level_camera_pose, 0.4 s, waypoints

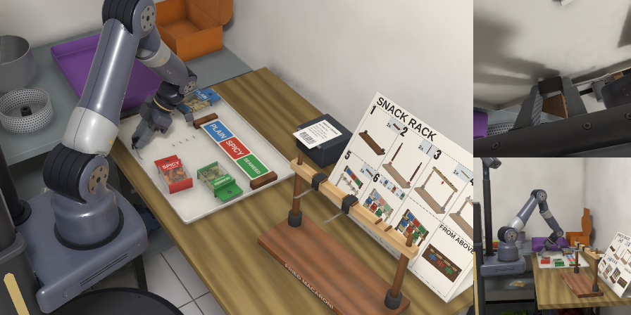R -281 1094 1302, -58 79 -23, 38 1 -93, 30. Base. Camera 1121, 0 67 75, 100 0 0
R430773576442579477538501407030 B500500500

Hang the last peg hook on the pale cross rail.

R430763576442579477538501407025
